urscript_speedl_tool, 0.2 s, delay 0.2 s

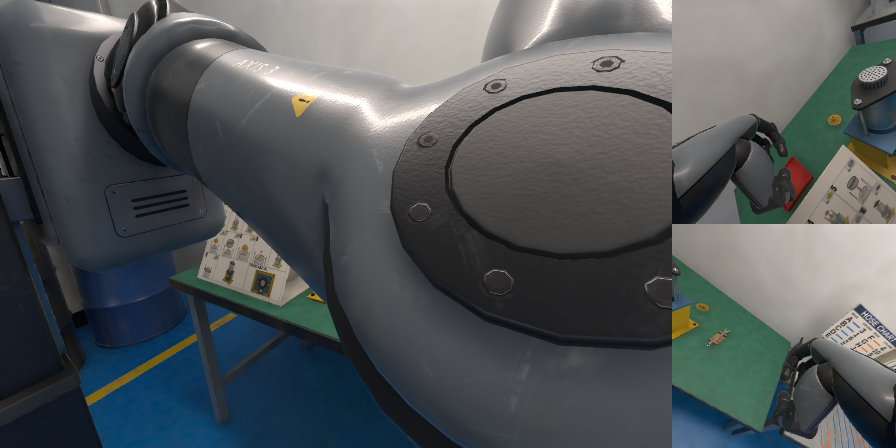R 274 -9 357, 0 100 0, 62 0 78, 6, tips 17 31 107, 25 62 109, 6 44 75, -13 40 67. L -188 75 975, 0 100 1, -80 0 -60, 6, tips 17 -30 108, 25 -62 109, 6 -44 75, -13 -40 67. Base. Camera 456, -2 27 96, 100 8 0

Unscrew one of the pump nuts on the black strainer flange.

speedl(in_tool([0.053, 0.061, 0.033, 0.00, 0.27, 0.04]), a=5) # right
rq_move(239) # right
set_thumb([0.000, 0.000, 0.000]) # right
set_index([0.000, 0.000, 0.000]) # right
set_middle([0.000, 0.000, 0.000]) # right
set_ring([0.000, 0.000, 0.000]) # right
speedl(in_tool([0.000, 0.000, 0.000, 0.00, 0.00, 0.00]), a=5) # left
rq_move(240) # left
set_thumb([0.000, 0.000, 0.000]) # left
set_index([0.000, 0.000, 0.000]) # left
set_middle([0.000, 0.000, 0.000]) # left
set_ring([0.000, 0.000, 0.000]) # left
set_base([0.000, 0.000, 0.00])
